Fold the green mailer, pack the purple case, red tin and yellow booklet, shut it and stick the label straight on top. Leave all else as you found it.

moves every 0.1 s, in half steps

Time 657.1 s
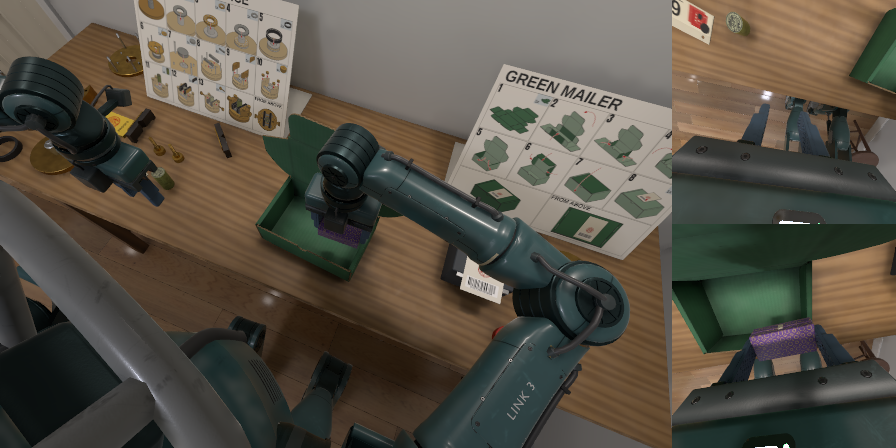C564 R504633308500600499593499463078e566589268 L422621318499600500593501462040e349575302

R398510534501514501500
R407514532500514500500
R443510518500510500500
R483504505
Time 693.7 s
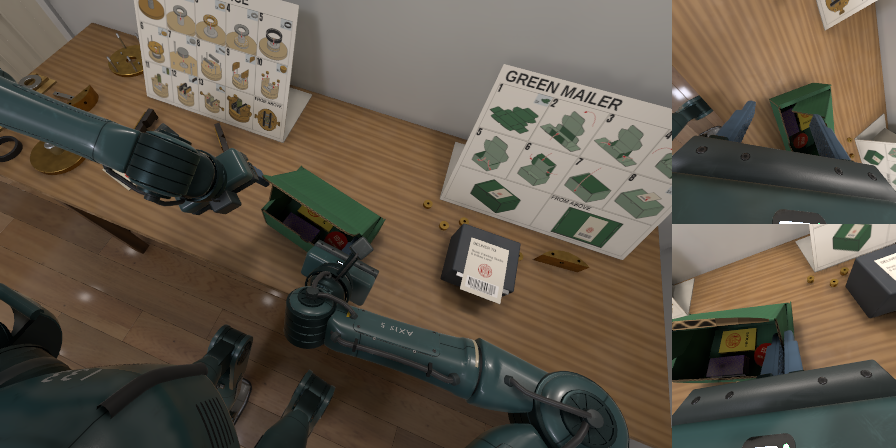C564 R516638303538560570588500452005e564598237 L463625322514592537583469547081e383561319

L515494513470422476500e510506505
L520494506470426479500
L545500478472454493500
L573504449476484506500
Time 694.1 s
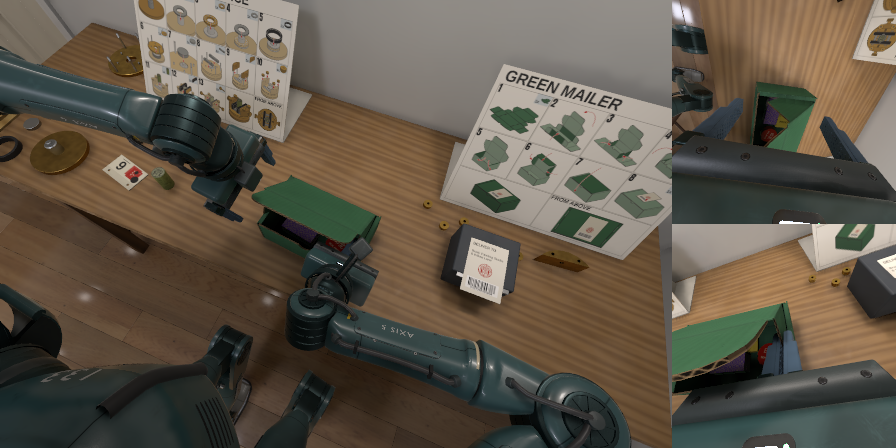C564 R515638303537560571589500454002e565598236 L469624322511597521545476586108e389562321

L582508438481498509500
L569512442487502507500
L547514454491502502500e560498491
L525516466496500501500
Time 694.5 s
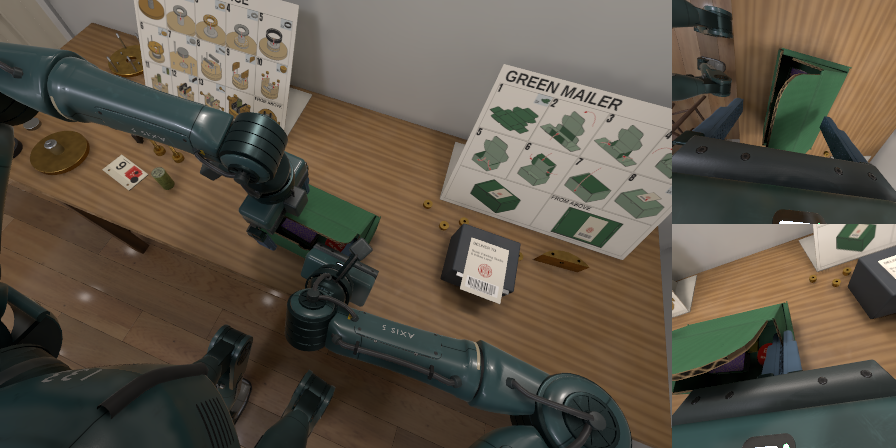C564 R515638303537560571589500454002e565598236 L484626309505599510546489588108e408562320

L511510482
hold
hold
hold
hold
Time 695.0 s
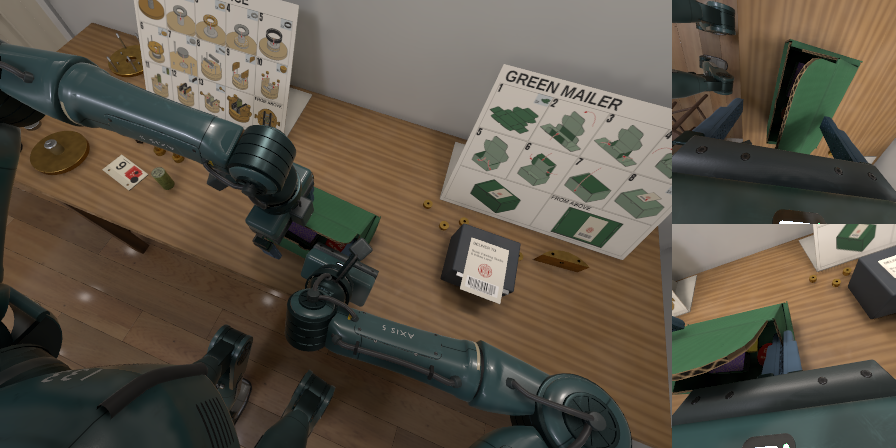C564 R515638303537560571589500454002e565598236 L485627307505599510546489588108e410562319

R500502500499500501516
hold
hold
hold
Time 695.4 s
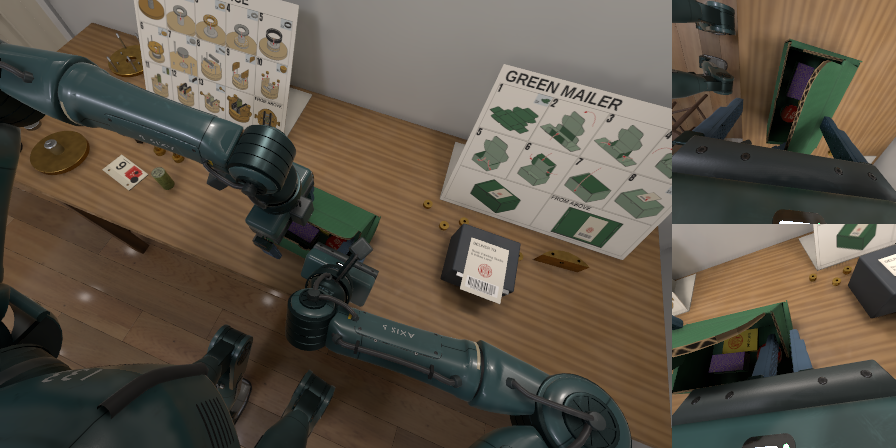C564 R515639303536560571589500454018e565598236 L485627307505599510546489588108e410562319

R499494496499500501500
R488472470481500509500
R482450446465500518500
R502452446467496523500
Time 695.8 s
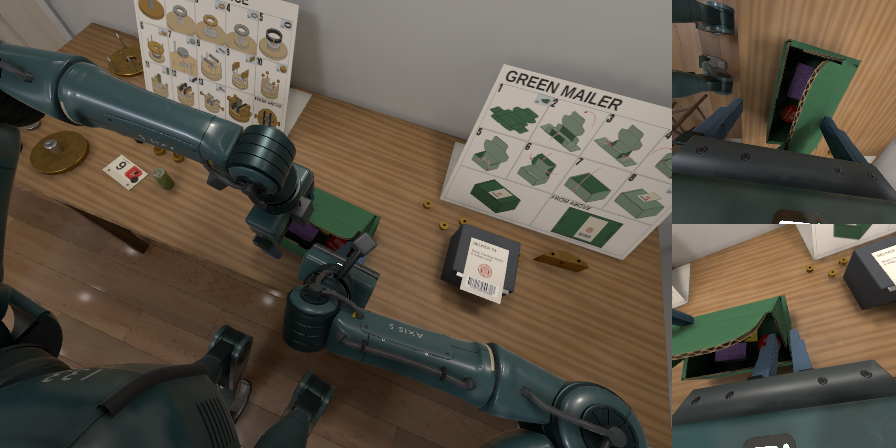C564 R513633297532571562589500454018e565594235 L485627307505599510546489588108e410562319

R528468463476490525500
R543476473481488526500
R548478478482490528540
R560488497482492530540
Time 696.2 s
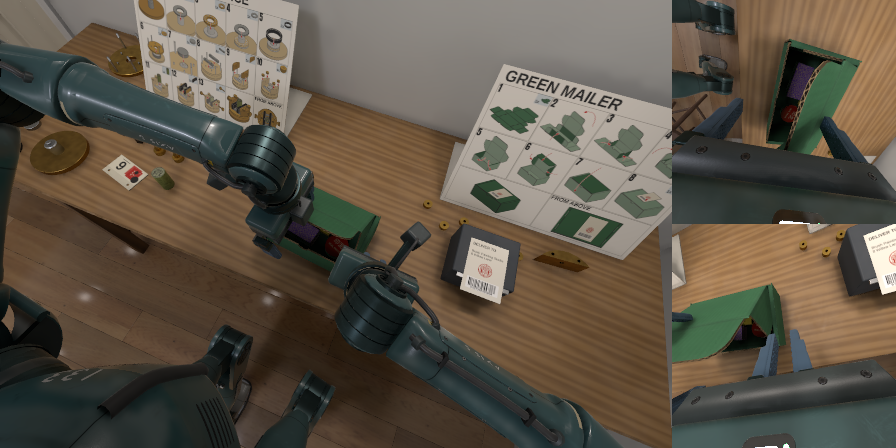C564 R521627290512585551591511460020e572592215 L485627307505599510546489588108e410562319

R571502521482492533539
R566508548482492536500
R551510567483492535500e495508530 Le500500500
R535510582482490533500e488506560
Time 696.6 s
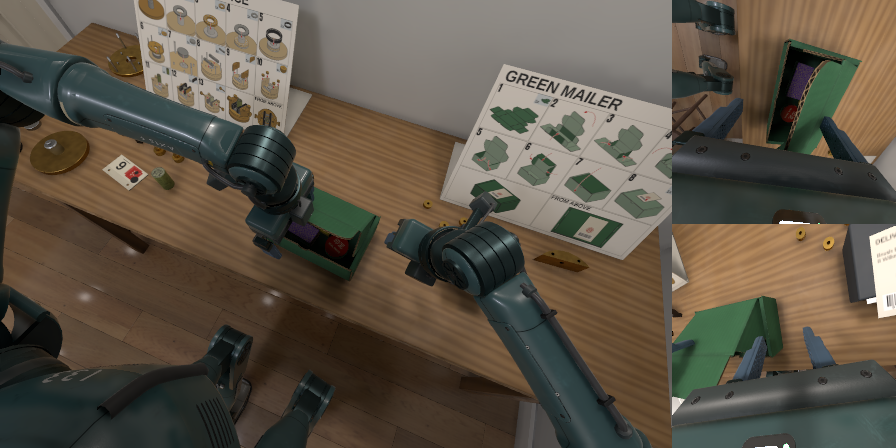C564 R535628299485591538588530463056e573595211 L485627307505599510546489588108e410562319

R521512587482492533540 L499504499
R498530586482494525540 L493516490
R477550581484494515540 L487532480499502501500
R457560578483494511533 L484542477
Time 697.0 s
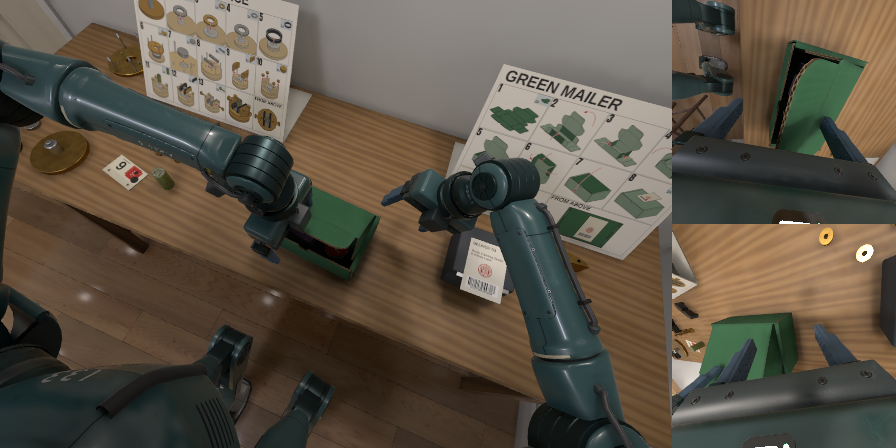C564 R536634318465590524583542463086e567598232 L484630305505599510546489588108e410562320

R445558570481494509500 L487546480
R434556561483494511500 L489546483
R424554554483496511500 L492544486
R416552545483496511500e426516574 L495542491
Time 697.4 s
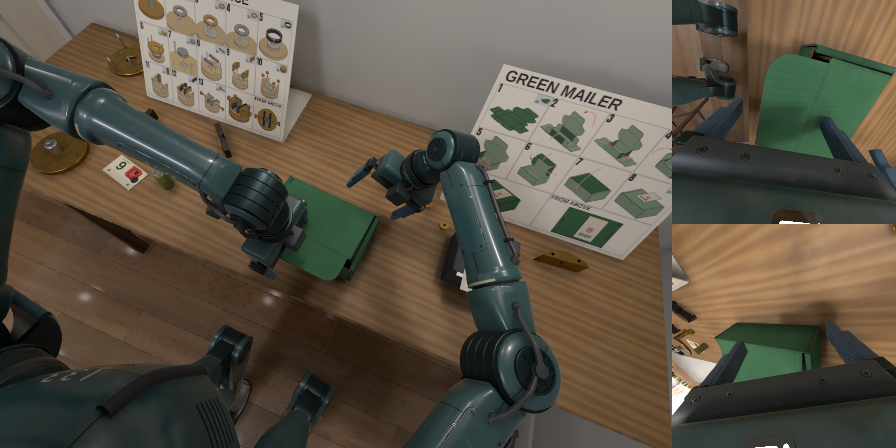C564 R522647332456589510580544460110e553604252 L481640301505599510546489588108e411566321

R415546535484494509500 L497538497497500500491
R446530515 L508522517
R478516493 L518510535
R495506486 L516504526499500501500
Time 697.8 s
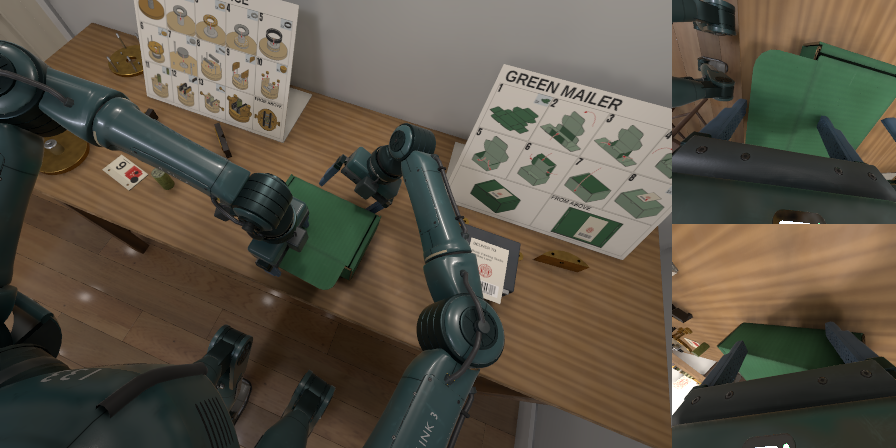C564 R509654336452588502580545459110e544606260 L483645304505599509546490588099e412569322

R496502487500500500500
R492500488
hold
hold
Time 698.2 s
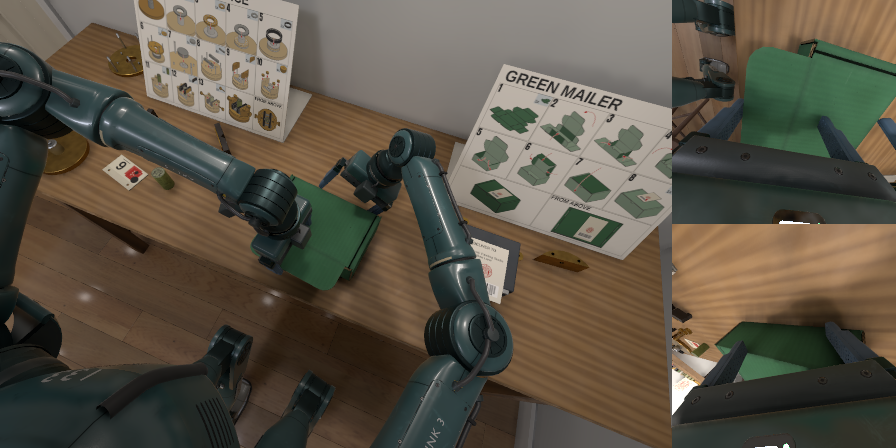C564 R509654335452588504579545458110e546607258 L483646305504600508547491588101e412570322

hold
L503506506516500491500
L503512506529502484500
L504512507533502483500
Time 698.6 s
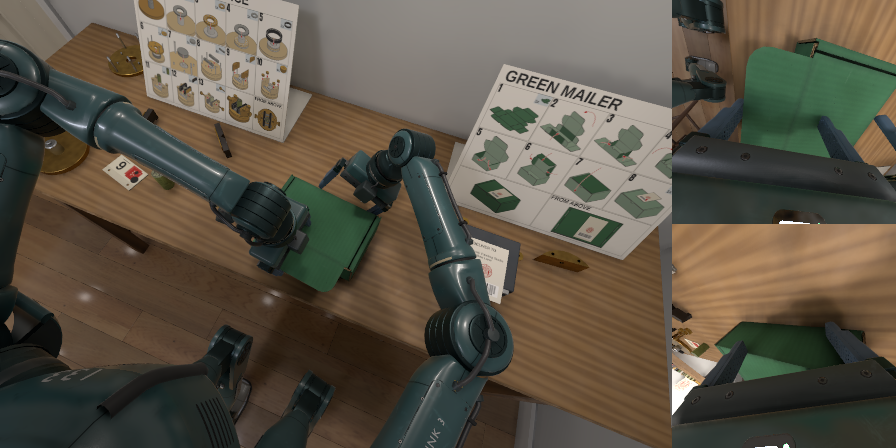C564 R509654334452588504579545458110e546607258 L483647305508599515547483587101e412568322

L507504510529500484500e510478488
L507488513520500489500e505476487
L509472516513500493500
L512466525
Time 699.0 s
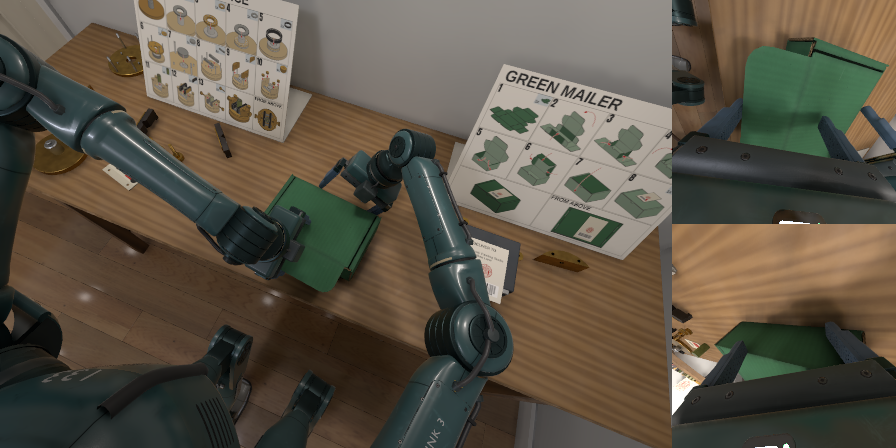C564 R509654335452588504579545458110e546607258 L484646305516594530545465582102e413564319

L516466532504500496490
L521470540
L524472546506498497480
L521484540507498496500
